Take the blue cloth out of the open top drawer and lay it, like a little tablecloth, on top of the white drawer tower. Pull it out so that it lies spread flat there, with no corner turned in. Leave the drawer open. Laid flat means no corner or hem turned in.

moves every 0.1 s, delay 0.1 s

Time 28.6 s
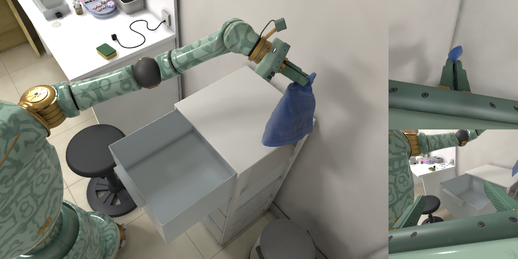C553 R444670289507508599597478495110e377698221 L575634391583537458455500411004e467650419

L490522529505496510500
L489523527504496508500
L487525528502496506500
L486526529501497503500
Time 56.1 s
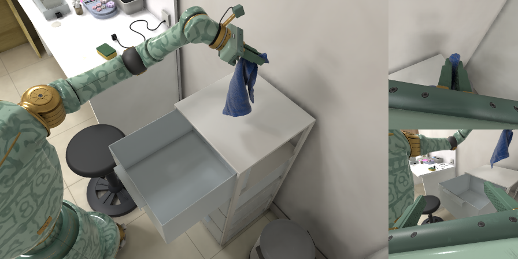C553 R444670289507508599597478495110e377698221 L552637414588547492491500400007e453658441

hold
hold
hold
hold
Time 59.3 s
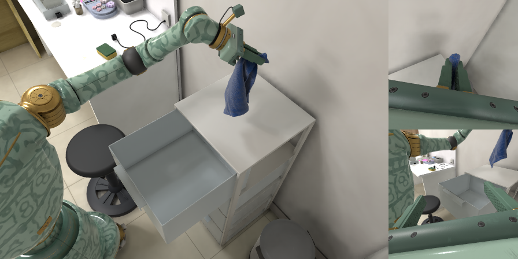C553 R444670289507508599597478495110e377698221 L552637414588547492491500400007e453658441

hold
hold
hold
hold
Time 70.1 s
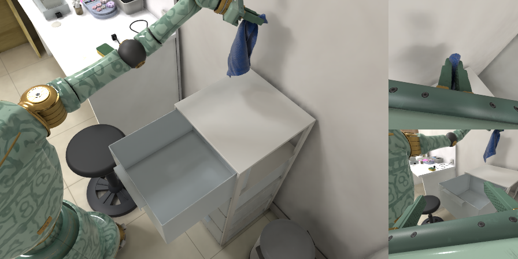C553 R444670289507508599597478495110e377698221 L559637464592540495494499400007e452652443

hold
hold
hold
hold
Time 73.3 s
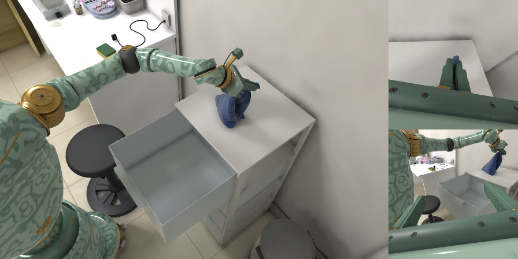C553 R444670289507508599597478495110e377698221 L554677424580555524528500404005e448662446

L494529469500518501500
L494529469500519502500
L494530469500519502500
L493530469500520501500
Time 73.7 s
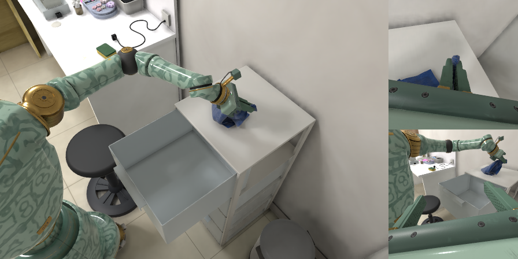C553 R444670289507508599597478495110e377698221 L552691409581558502502501400005e446665448

L493530470500520501500
L493528471499518502500
L493527473499517502500
L494521479500514501500
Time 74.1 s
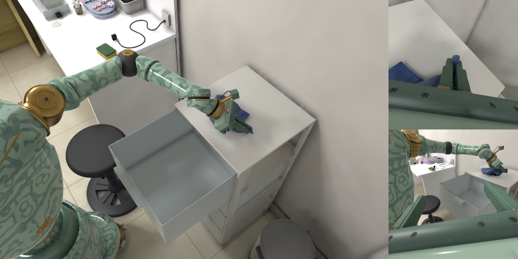C553 R444670289507508599597478495110e377698221 L549704396578560480475500403005e446668447

L496513486500509500500
L498506493500505500500
hold
hold
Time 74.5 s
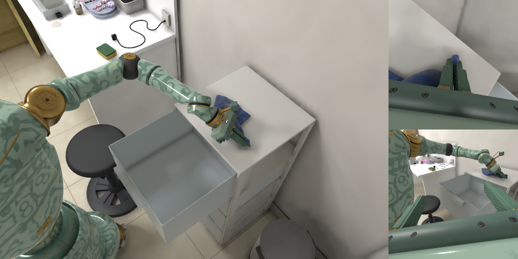C553 R444670289507508599597478495110e377698221 L547710391574560471464500407005e446669447

hold
L499498501500500500530
L499497501500500500535
L500496501
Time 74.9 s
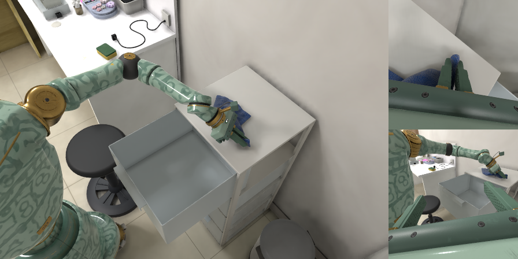C553 R444670289507508599597478495110e377698221 L547709391574560471464500407023e446669447

L500495501500500500505
L500487502500498501500
L499479504501495502503
L497473508501493502500
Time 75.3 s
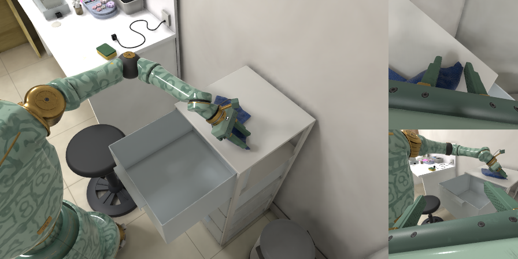C553 R444670289507508599597478495110e377698221 L547705392574561473466500406046e446668447

L495469511500491503504
L491467519500489504500
L486467526501487505504
L483467531501485506500
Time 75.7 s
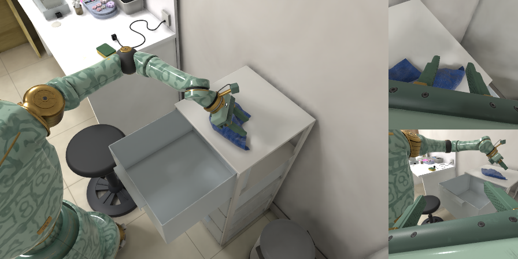C553 R444670289507508599597478495110e377698221 L544690400574566486483499402054e444663450

L481467534500485507504
L481467534500485507500
L482469532500486506500
L486475525501489505500
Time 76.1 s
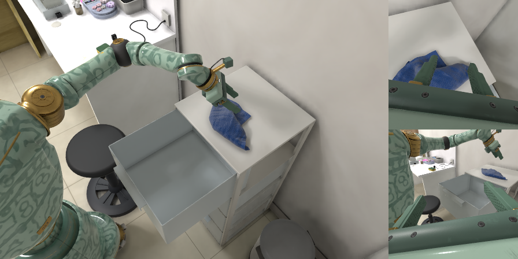C553 R444670289507508599597478495110e377698221 L537678413570572501502499400058e441659452

L490483517501493503500
L495492508500496502500
hold
hold
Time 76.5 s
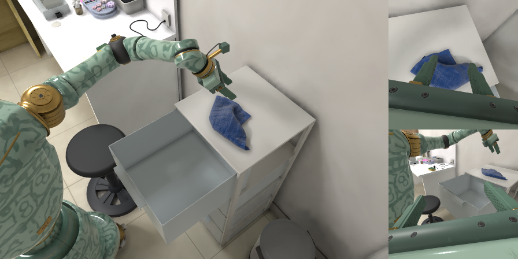C553 R444670289507508599597478495110e377698221 L533672419566575508512499401058e440657453

hold
hold
L504508502500501500500
L510519505500502502497
L516531507500503503500
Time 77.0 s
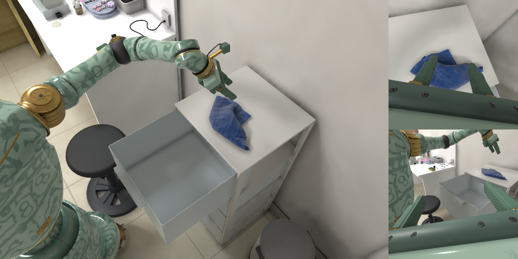C553 R444670289507508599597478495110e377698221 L534674419566575507511500401058e441657453

L520538508500504504500
L521542510500505504500
L521543510500504503497e510508492
L518539508500503503500
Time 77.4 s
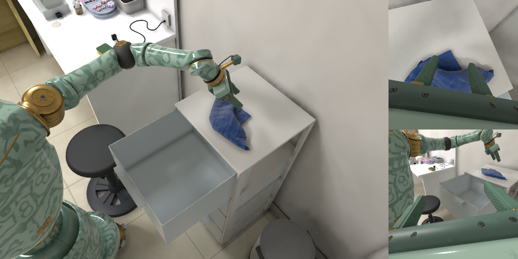C553 R444670289507508599597478495110e377698221 L543689423562579503505500400055e444660450

L515534506500503503500
L508530504
L503525503500501500500
L500518501
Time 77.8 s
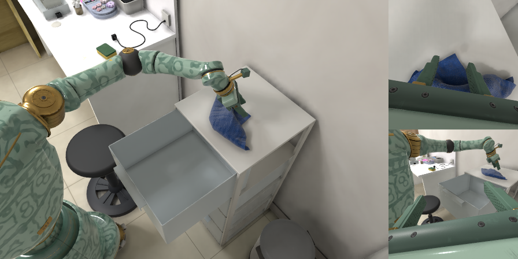C553 R444670289507508599597478495110e377698221 L549706425558581501501500400052e448665446

L500512500
L500509500
L499508500
L499504500
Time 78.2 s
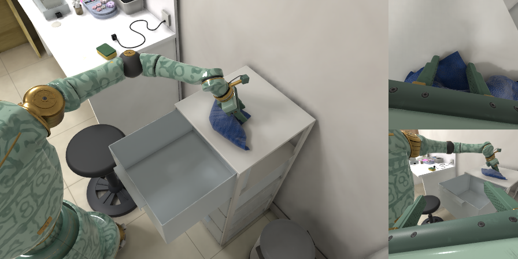C553 R444670289507508599597478495110e377698221 L550712425558581500501500400052e448666446

hold
hold
L500501500500500500490
L501501500500500500490
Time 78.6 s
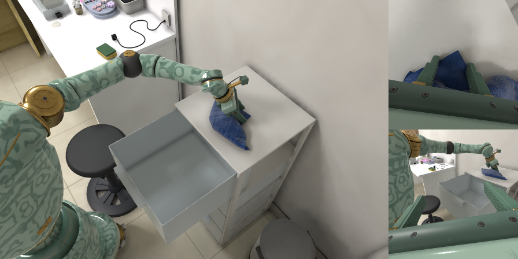C553 R444670289507508599597478495110e377698221 L549712425559581500501500400042e448666446

L501501500500500501490
L501501500500500501490
L501502501500500500490
L501501501500500500490
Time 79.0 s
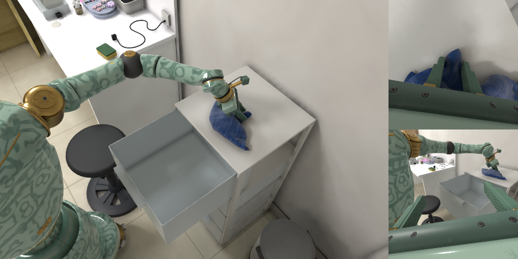C553 R444670289507508599597478495110e377698221 L550712425559581500501499400024e448666446

L501501501500500500490
L502502500500500500490
L501501500500500500493
L501501500501500501494
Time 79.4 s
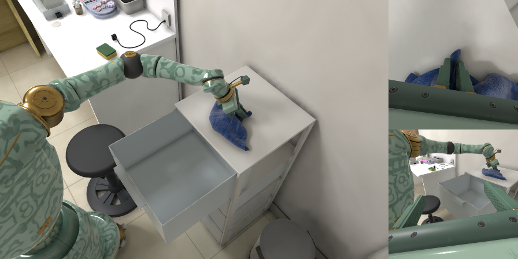C553 R444670289507508599597478495110e377698221 L551712425559581500501499400006e448667445

hold
L502500500500500500500
L503495500500500498500
L504489500500499497490
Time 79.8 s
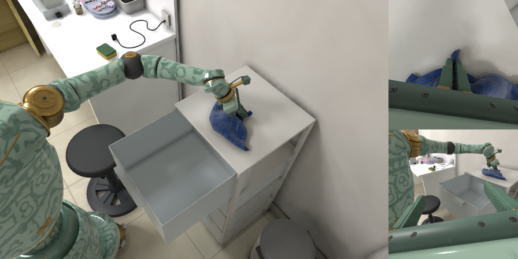C553 R444670289507508599597478495110e377698221 L551712425559580501501500400005e449667445

L505482501500499495500
L505478501500499494500
L505481501500499494500
L504486501500499496500
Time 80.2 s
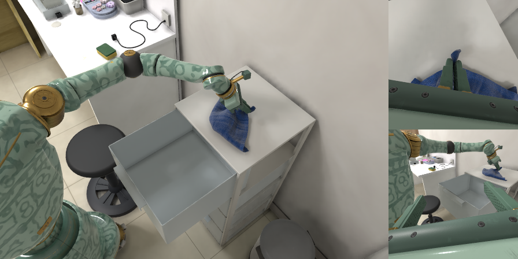C553 R444670289507508599597478495110e377698221 L554704426565576501503500400004e448665446

hold
L500497500
hold
hold
L506499501501499497500
